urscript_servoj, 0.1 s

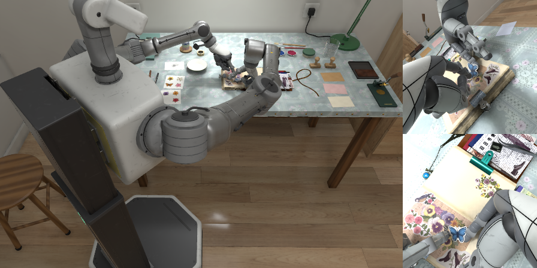R joints 73 11 -56 36 -111 73 -100, 726 104 786, -31 58 -76, 65 -45 -61, 35, tips 10 0 134, 19 54 135, 7 47 73, -11 44 65. L joints 46 39 -32 81 80 -69 -34, 726 206 788, 0 -8 -100, -42 90 -8, 0, tips 27 -85 101, 31 -117 132, 6 -44 70, -10 -41 64. Torso joints 647. Camera -190 -584 1666, 46 48 -75, 71 -70 0
servoj([1.2717, 0.1905, -0.9708, 0.6360, -1.9378, 1.2655, -1.7464]) # right
rq_move(170) # right
set_thumb([0.010, 0.000, 0.134]) # right
set_index([0.019, 0.054, 0.135]) # right
set_middle([0.007, 0.047, 0.073]) # right
set_ring([-0.011, 0.044, 0.065]) # right
servoj([0.8007, 0.6884, -0.5623, 1.4142, 1.4016, -1.1985, -0.6003]) # left
rq_move(255) # left
set_thumb([0.027, -0.085, 0.101]) # left
set_index([0.031, -0.117, 0.132]) # left
set_middle([0.006, -0.044, 0.070]) # left
set_ring([-0.010, -0.041, 0.064]) # left
set_torso([0.647])

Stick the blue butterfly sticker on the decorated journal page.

rq_move(169) # right
set_thumb([0.010, 0.001, 0.134]) # right
set_index([0.019, 0.055, 0.136]) # right
servoj([0.7987, 0.6837, -0.5659, 1.4265, 1.3874, -1.1909, -0.5841]) # left
set_thumb([0.027, -0.085, 0.102]) # left
set_middle([0.006, -0.044, 0.069]) # left
